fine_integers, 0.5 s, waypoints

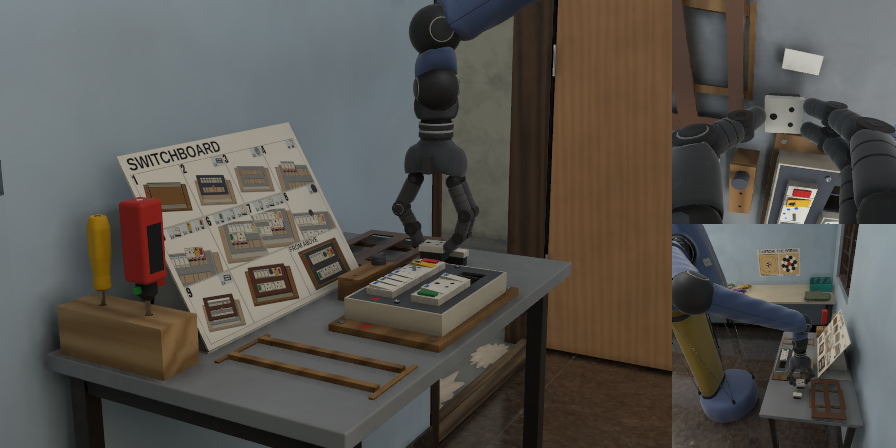R 717 -470 63, 0 0 -100, -100 -4 0, 40, tips 0 -32 176, 15 31 178, -15 31 178. Camera 136 995 467, 46 -86 -23, -88 -47 -2
71696,-47031,6348,-22674,21721,67,4050,0,-3209,17632,1517,3079,17826,-1517,3101,17790

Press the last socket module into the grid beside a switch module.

65592,-37899,10416,-21950,22517,-2,2572,0,-2413,17410,1517,2401,17695,-1517,2510,17676
